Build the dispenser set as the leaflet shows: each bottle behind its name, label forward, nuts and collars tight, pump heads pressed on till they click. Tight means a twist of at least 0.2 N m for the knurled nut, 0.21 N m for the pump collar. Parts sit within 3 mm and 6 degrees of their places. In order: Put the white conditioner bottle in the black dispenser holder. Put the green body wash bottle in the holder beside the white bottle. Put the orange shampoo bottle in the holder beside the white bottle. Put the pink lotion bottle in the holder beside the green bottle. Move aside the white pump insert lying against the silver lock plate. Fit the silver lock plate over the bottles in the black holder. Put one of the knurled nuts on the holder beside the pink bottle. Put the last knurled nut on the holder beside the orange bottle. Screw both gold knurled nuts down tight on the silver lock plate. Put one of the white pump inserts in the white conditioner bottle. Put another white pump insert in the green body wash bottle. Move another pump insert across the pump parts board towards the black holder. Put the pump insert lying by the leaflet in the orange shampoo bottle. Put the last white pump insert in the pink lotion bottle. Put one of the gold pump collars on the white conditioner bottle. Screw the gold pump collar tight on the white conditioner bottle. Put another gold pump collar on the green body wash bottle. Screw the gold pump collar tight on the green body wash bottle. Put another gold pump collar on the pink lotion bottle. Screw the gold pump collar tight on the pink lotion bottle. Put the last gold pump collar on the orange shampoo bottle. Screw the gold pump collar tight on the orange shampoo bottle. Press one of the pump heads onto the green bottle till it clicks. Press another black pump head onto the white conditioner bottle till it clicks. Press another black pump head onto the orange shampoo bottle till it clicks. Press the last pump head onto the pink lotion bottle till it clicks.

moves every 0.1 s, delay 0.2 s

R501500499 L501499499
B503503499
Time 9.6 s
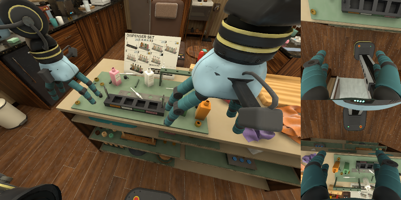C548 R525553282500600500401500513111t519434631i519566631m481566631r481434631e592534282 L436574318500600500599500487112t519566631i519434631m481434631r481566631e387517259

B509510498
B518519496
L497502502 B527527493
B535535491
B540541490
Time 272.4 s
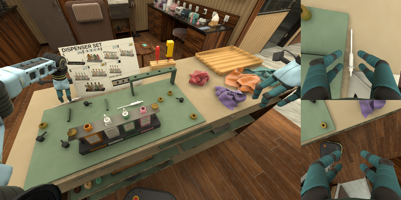C548 R598576314500600501600500506043t519470631i519530631m481530631r481470631e622537243 L375626366471596494454492588029t519521631i519475632m481475632r481525632e398555295

Lt500497499i500504498m500505498r500495498
Lt500491497i500513495m500514495r500486495
L500503499t500497499i500507498m500506498r500494498
L500509499499500500500t500494498i500511497m500510497r500490497
L500513499499501500500t500504502i500494503m500494503r500506503
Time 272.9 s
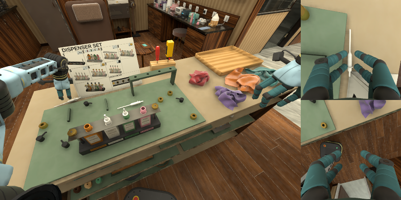C548 R598576315500600501600500506043t519470631i519530631m481530631r481470631e622537243 L375626366471595494454491588008t519513629i519489629m481488629r481512629e398556295

L500514499i500493503
L500512499499502500500
L499510500499503499500m500497501r500503501
L499508500499504499500i500498500r500501500
L499506501499504500500
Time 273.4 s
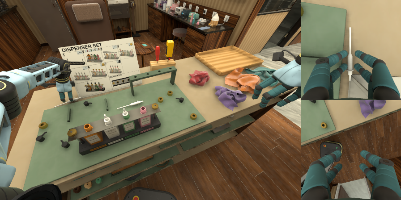C548 R598576315500600501600500506043t519470631i519530631m481530631r481470631e622537243 L375632367471596493456493590017t519517631i519484631m481483631r481517631e400559297

L500504501500505500500
L499503501500505500500
L499503501500505500500
L499503501499505500500
L500502501499505500500
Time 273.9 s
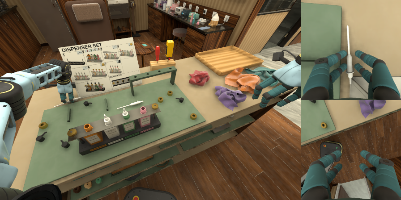C548 R598576315500600501600500506043t519470631i519530631m481530631r481470631e622537243 L374634368471596494462494592018t519517631i519483631m481483631r481517631e401560298

L500502501500505500500
L500501501500504500500
hold
hold
hold
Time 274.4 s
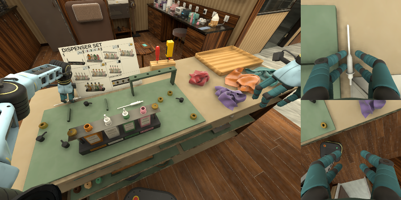C548 R598576315500600501600500506043t519470631i519530631m481530631r481470631e622537243 L374635369471596495468495594018t519517631i519483631m481483631r481517631e403561299

hold
Lt500495500i500505500m500505500r500495500
L500501499500499500500
Lt500495500i500505500m500506500r500495500
L500501499500500500500t500495500i500505500m500506500r500495500
L499501499501500500500t500495500i500505500m500501500r500499500
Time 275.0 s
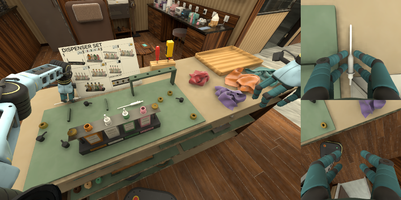C548 R598576315500600501600500506043t519470631i519530631m481530631r481470631e622537243 L374635369471596495467495594009t519512631i519487631m481485632r481514631e403562299

L499501499t500495500i500505500r500500499
Lt500495500i500505500m500500499r500500499
Lt500499500i500501500m500503499r500497499
Lt500496498i500507497m500510497r500490497
Lt500490494i500516491m500519492r500481492
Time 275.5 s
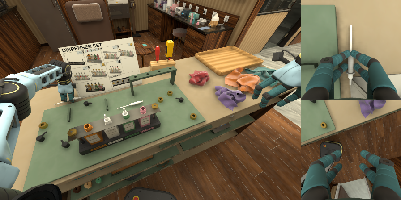C548 R598576315500600501600500506043t519470631i519530631m481530631r481470631e622537243 L374635369471596495468495594000t519506632i519492632m481485631r481514631e403561299

Lt500484491i500524485m500527486r500473486
Lt500485491i500524485m500528485r500473485
hold
hold
L501488495499504499500
L504476489498509497500
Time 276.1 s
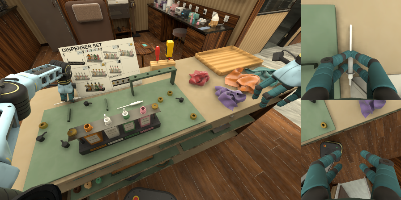C548 R598576315500600501600500506043t519470631i519530631m481530631r481470631e622537243 L374635369471596495467495594000t519504630i519494630m481487631r481511631e402561298

L510469477495521493500
L515470464492532490500e461475464
L519473455491541487500
L521477451491545485500
L522480452492547485500
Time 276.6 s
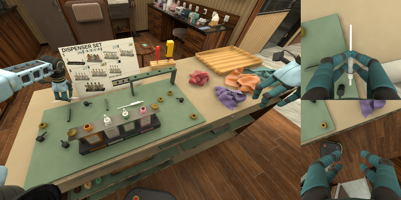C548 R598576314500600501600500506043t519470631i519530631m481530631r481470631e622537243 L379625359479598496500504600000t519504630i519494630m481487631r481511631e389553286

L522483455494548485500
L523486460496548485500
L523490466497547484500
L524494471499547485500
L525498476501548485500
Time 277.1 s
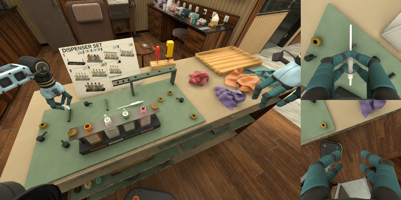C548 R598576315500600500600500506043t519470631i519530631m481530631r481470631e622537243 L389618342498600497565503576000t519504630i519494630m481487631r481511631e378554268

L525501480503548485500
L525504483505547485500
L526506486507547485500
L527508489509547485500
L527510492511547485500
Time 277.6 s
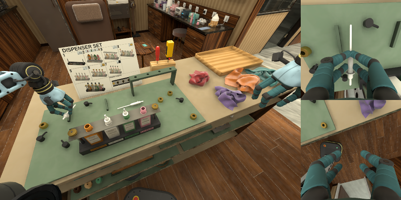C548 R598576315500600501600500506043t519470631i519530631m481530631r481470631e622537243 L401619333519598497598481510000t519504630i519494630m481487631r481511631e375556261

L527512495512546485500
L526513497514544485500
L525513498514540486500
L520512498513533489500
L515509499510524492500
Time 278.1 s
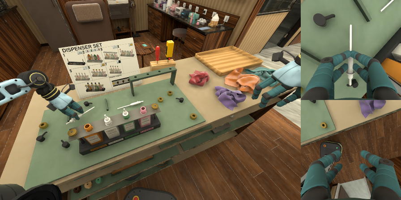C548 R598576315500600501600500506043t519470631i519530631m481530631r481470631e622537243 L411624332535593497581468451000t519504630i519494630m481487631r481511631e375557260

L509505499507514495500
L504502499503507497500
hold
hold
hold
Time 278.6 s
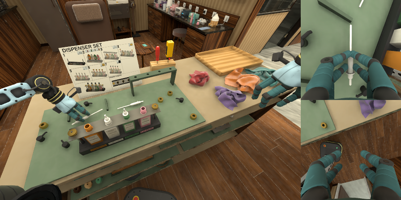C548 R598576315500600501600500506043t519470631i519530631m481530631r481470631e622537243 L415626332542591496565468431000t519504630i519494630m481487631r481511631e375558261

hold
L501501500
L501504500501499500500
L501506500
L500506499
L500506499
L500506499
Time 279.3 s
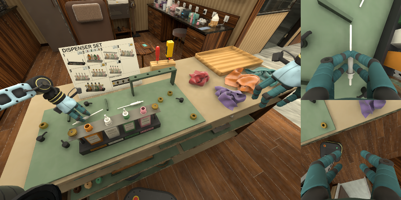C548 R598576315500600501600500506043t519470631i519530631m481530631r481470631e622537243 L416628332542591497565468431000t519504630i519494630m481487631r481511631e375558261

L500506499
L500505499
L500505499
L501504499
L500504499
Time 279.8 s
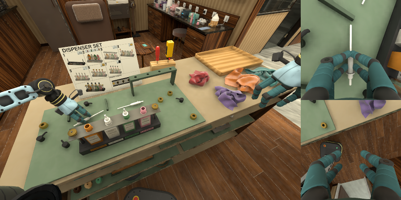C548 R598576315500600501600500506043t519470631i519530631m481530631r481470631e622537243 L416631332542591497565468431000t519504630i519494630m481487631r481511631e375558262

L500503499
L500502499
hold
L500500499
hold
hold
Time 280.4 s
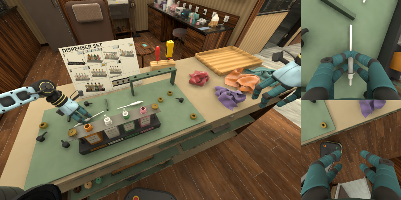C548 R598576315500600501600500506043t519470631i519530631m481530631r481470631e622537243 L416632332542591497565468431000t519504630i519494630m481488631r481511631e375558263

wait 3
L500499498
L500499498500499500500t500490494i500518489m500523488r500478488
Lt500502498i500504496m500509495r500492495
L500499499t500513501i500489500m500496499r500505499
Lt500514502i500485502m500493500r500508500
Lm500492501r500509501
Lr500506501
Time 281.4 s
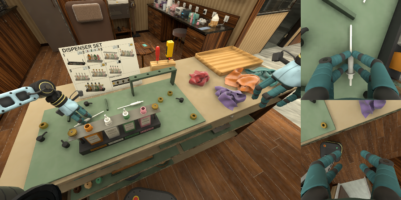C548 R598576315500600501600500506043t519470631i519530631m481530631r481470631e622537243 L416632332542591498566468432016t519517631i519485630m481484630r481517630e375558262

Lm500494501r500502500
Li500499500m500494501
hold
L501494500500500501500t500512500i500489500m500482501r500511500
L503483501500500503500t500523500i500477500m500466499r500523500
L506467503501500507500m500465498
L509451504501500511500m500484499
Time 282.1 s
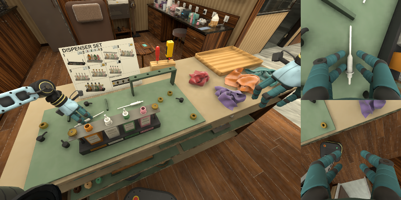C548 R598576315500600501600500506043t519470631i519530631m481530631r481470631e622537243 L416630332541591498566468432035t519526632i519475631m481474631r481525631e375558262

L511439504501500513500m500501500
L512433505501500515500m500507501
L513430506501500515500
L513430506500500516500
L512432506500500515500
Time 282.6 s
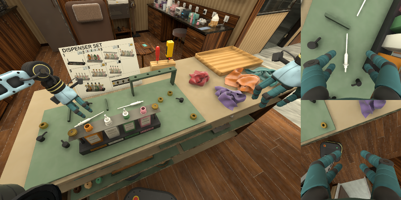C548 R598576315500600501600500506043t519470631i519530631m481530631r481470631e622537243 L420605335523597500571483432069t519542631i519458631m481455631r481543631e376554265

L512436505500500515500e516475529
L510445504500500513500
L508456503500500510500
L505470502500500507500
L503484500
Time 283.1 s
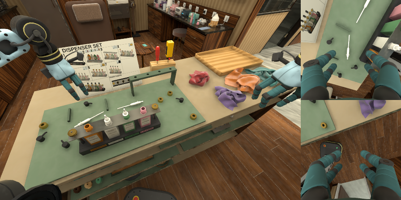C548 R598576315500600501600500506043t519470631i519530631m481530631r481470631e622537243 L423582337505600500573497432069t519542631i519457631m481456631r481543631e382546275

hold
hold
hold
B500500501
B501499508
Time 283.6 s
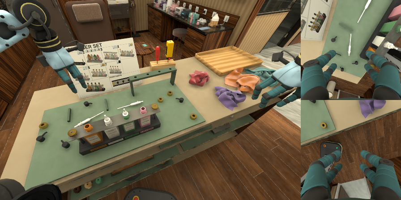C548 R598576315500600501600500506043t519470631i519530631m481530631r481470631e622537243 L424576337500600500573500432069t519542631i519457631m481456631r481543631e383544277

B503498521
B505496536
B507495549
B508494560
B509493567
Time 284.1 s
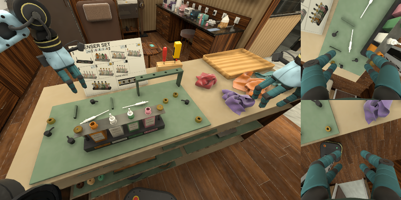C548 R598576315500600501600500506043t519470631i519530631m481530631r481470631e622537243 L424576338500600500573500432069t519542631i519457631m481456631r481543631e383544277

B510493572
B510493573
B509493570
B509493564
B508494556
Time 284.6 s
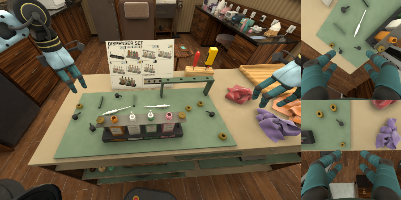C548 R598576315500600500600500506043t519470631i519530631m481530631r481470631e622537243 L424576337500600500573500432069t519542631i519457631m481456631r481543631e383544277

B506496544
L500499499 B504497530
B502499515
hold
hold
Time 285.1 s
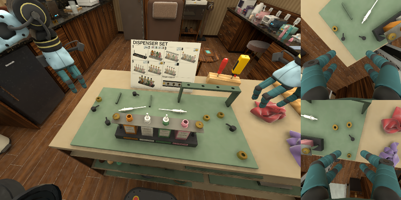C548 R598576315500600500600500506043t519470631i519530631m481530631r481470631e622537243 L424576337500600500573500432069t519542631i519457631m481456631r481543631e383544276

hold
hold
hold
hold
hold
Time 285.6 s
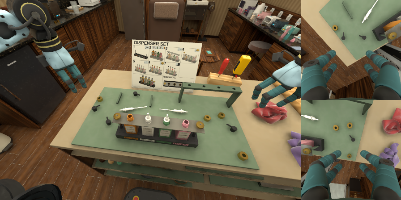C548 R598576315500600501600500506043t519470631i519530631m481530631r481470631e622537243 L424576337500600500573500432069t519542631i519457631m481456631r481543631e383544277

L506509500502503494500t500492500i500508500m500509500r500491500
L512521503504507488500t500488500i500512500m500512500r500487500
L520536505506513480500t500488500i500512500m500512500r500488500
L526546508509517474500t500488500i500512500m500512500r500488500
L531554509513519470500t500495500i500511500m500511500r500490500
L533558509515519467500t500494500i500506500m500505500r500495500
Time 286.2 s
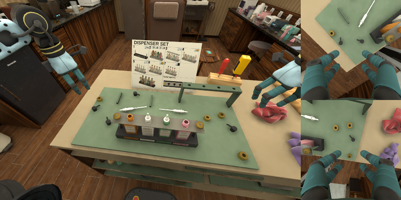C548 R598576315500600501600500506043t519470631i519530631m481530631r481470631e622537243 L429584339515599503565493425046t519530631i519468631m481468631r481531631e380549274

L535560509518519467500i500504500m500505500r500496500
L534560509520518467500t500494498i500507498m500507498r500493498
L532557509521515469500t500499500i500501500m500503500r500498500
L528552509520512472500
L521541507517508479500r500502501
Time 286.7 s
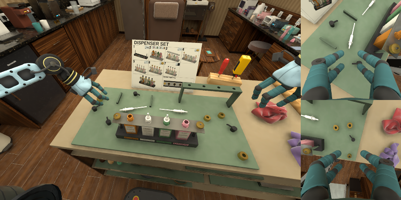C548 R598576315500600501600500506043t519470631i519530631m481530631r481470631e622537243 L447611344564576513533489406026t519521630i519479631m481479630r481521630e378558269

L516530506513505485500i500499500
L510520503509503490500e504521503
L506511502e502519499
L502505500503500497500
hold
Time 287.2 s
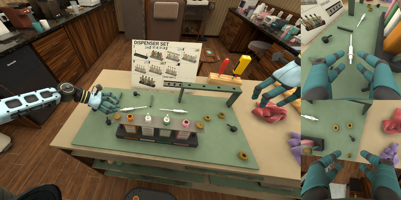C548 R598576315500600501600500506043t519470631i519530631m481530631r481470631e622537243 L454623346580558518523499403029t519523631i519477631m481478631r481522631e379565271

L500500499
hold
hold
L507504500
L516511502500501500500
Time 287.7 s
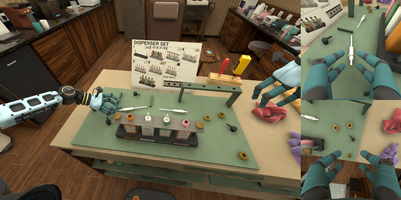C548 R598576315500600501600500506043t519470631i519530631m481530631r481470631e622537243 L454624347581556519523500403029t519523631i519477631m481478631r481522631e379567271

L522516503
L522516503
L516511502500500500500
L509505501
hold
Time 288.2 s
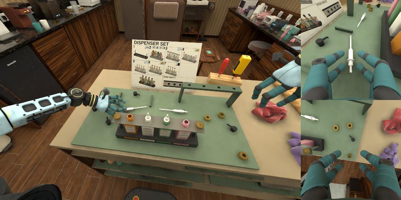C548 R598576315500600501600500506043t519470631i519530631m481530631r481470631e622537243 L462630348581556518522500402029t519523631i519477631m481478631r481522631e383570275

hold
hold
Lt500497500i500502500m500502500r500498500
L500500499500499500500t500494500i500505500m500505500r500495500
Lt500494500
L500499499500500500500t500494500i500505500m500505500r500495500
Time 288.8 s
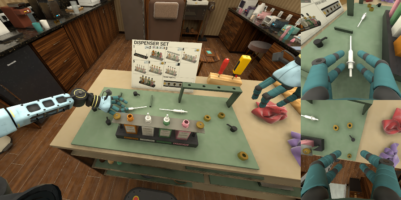C548 R598576315500600501600500506043t519470631i519530631m481530631r481470631e622537243 L463630348581556518522500403027t519521631i519478631m481479631r481522631e383571276

L500499499t500494500i500505500m500505500r500495500
Lt500494500i500505500m500505500r500495500
Lt500494500i500505500m500505500r500495500
Lt500494500i500505500m500505500r500495500
Lt500494500i500505500m500501500r500499500
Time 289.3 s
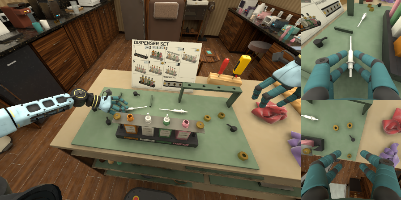C548 R598576315500600501600500506043t519470631i519530631m481530631r481470631e622537243 L463630348581556519523500403010t519511631i519486631m481486631r481514631e383571276

Li500505500m500500499
Li500505500m500500499r500500499
L500500499501501500500i500505500
Lt500496498i500504498m500505498r500494498
Lt500491495i500511494m500513495r500486495
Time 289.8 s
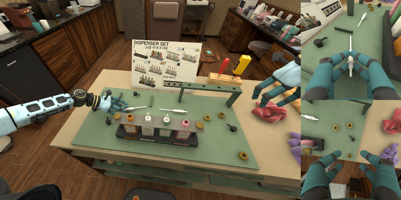C548 R598576315500600501600500506043t519470631i519530631m481530631r481470631e622537243 L463630348581556519522500403000t519506632i519492632m481486631r481514631e383571276

L499492499t500485492i500520488m500522490r500477490
L499480499499499500500t500482490i500525485m500527486r500473486
L502463499502501503500r500474485
L505447499507503508500i500524485
L511436500514508516500
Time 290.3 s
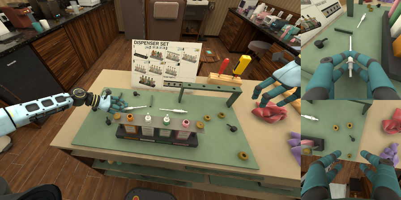C548 R598576315500600501600500506043t519470631i519530631m481530631r481470631e622537243 L463626348581556519522500402000t519503630i519493631m481488631r481511631e382569275

L515431500521513525500
L518430499525517531500e508473518
L519432497526519535500e515472525
L519436491525521537500e520469529
L518442482523522538500
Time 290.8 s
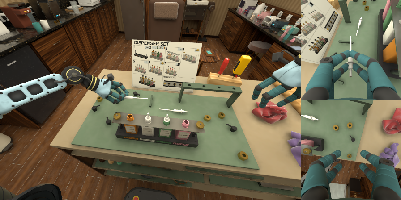C548 R598576315500600501600500506043t519470631i519530631m481530631r481470631e622537243 L468597348561575524497532405000t519503630i519493631m481488631r481511631e383558279

L517449472521524539500
L516456463518525540500
L515463455515526540500
L515469447511527541500
L513474443508526541500
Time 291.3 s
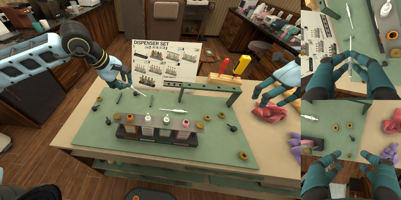C548 R598576315500600501600500506043t519470631i519530631m481530631r481470631e622537243 L475576337523591535445542428000t519503630i519493631m481488631r481511631e393545290

L512479442506525539500e546458518
L510484448503521534500e543456510
L507489457501517528500e537458502
L503493470499511520500e527468498
L501497483e515481497
